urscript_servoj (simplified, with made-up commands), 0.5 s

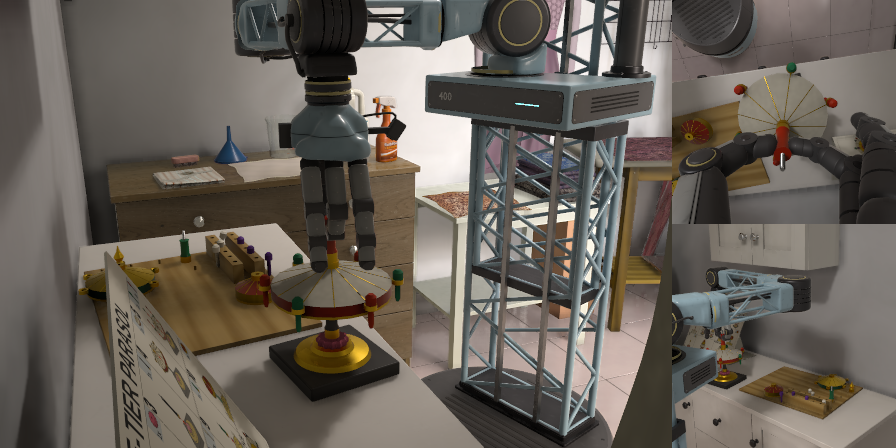R joints 29 90 91 102 -90 91 12, 693 222 1004, 1 1 -100, 49 87 1, 11, tips 0 -20 157, 30 96 176, 0 14 159, -30 108 170. Torso joints 628. Base. Camera 1205 898 1283, -58 -76 -30, -79 61 -2
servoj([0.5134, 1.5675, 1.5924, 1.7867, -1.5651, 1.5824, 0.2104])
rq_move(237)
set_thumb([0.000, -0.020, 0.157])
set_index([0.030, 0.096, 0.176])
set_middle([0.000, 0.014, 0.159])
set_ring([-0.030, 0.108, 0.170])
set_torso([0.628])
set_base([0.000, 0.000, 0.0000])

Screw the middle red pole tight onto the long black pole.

servoj([0.5124, 1.5764, 1.5967, 1.7751, -1.5751, 1.5920, 1.0177])
rq_move(255)
set_thumb([0.000, -0.013, 0.155])
set_index([0.030, 0.095, 0.176])
set_middle([0.000, 0.005, 0.154])
set_base([0.000, 0.000, 0.0001])
